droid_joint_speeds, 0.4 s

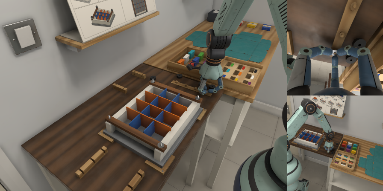R joints 44 31 116 11 27 48, 299 -316 13, 1 -1 -100, -21 -98 1, 14, tips 0 -16 133, 12 7 133, -13 7 133. Torso joints 279. Base. Camera 115 436 554, 46 -65 -61, -82 -57 -2

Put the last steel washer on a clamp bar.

[0.00, -0.06, 0.00, -0.02, 0.05, 0.02, 1.00, 0.000, 0.002, -0.002, -0.002, -0.001, -0.002, 0.003, -0.001, -0.002, 0.000, 0.000, 0.000, 0.000]
